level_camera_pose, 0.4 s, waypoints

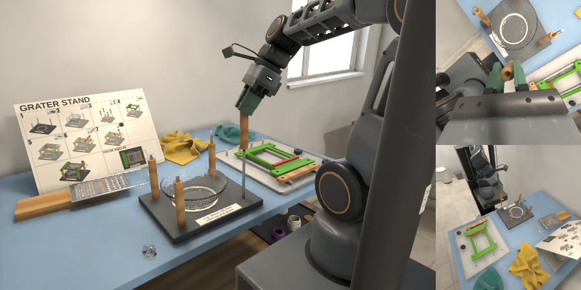R 64 169 689, -50 86 -8, -17 -1 99, 20. Base. Camera 1305, -1 36 93, 100 2 0
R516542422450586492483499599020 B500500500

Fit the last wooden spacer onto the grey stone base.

R516565422450586492483499599000
